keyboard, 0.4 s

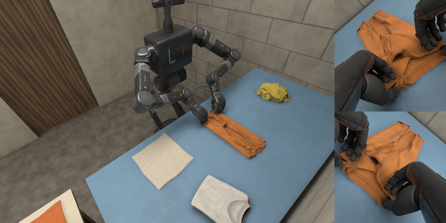R 152 893 846, 13 99 8, 76 -5 -65, 15, tips 15 32 125, 21 62 126, 4 61 125, -12 60 122, -28 62 109. L 250 894 916, -10 99 -11, -43 6 90, 15, tips 15 -31 124, 21 -60 125, 4 -61 124, -12 -60 122, -27 -62 109. Base. Camera 1712, -6 69 72, 100 9 0

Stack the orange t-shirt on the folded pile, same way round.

R> d5 s3 x15 thumb 0 6 1 index 0 -7 1 middle 0 -6 1 ring 0 -6 0 little 0 -7 0 L> d2 s5 x15 thumb -1 -3 0 index 0 6 0 middle 0 7 0 ring 0 6 0 little -1 6 0
